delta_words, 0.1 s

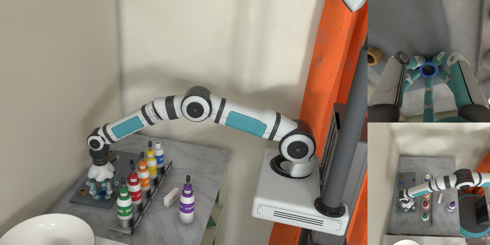R -291 970 1214, 0 100 0, 6 0 -100, 34, tips 0 -25 146, 24 -8 146, 14 20 147, -14 20 147, -24 -8 146. Base. Camera 995, 2 46 89, 100 -4 0

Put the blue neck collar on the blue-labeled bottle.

R up 7 close 15t500510496i486505493m491488493r509488493l514504494 B500500500
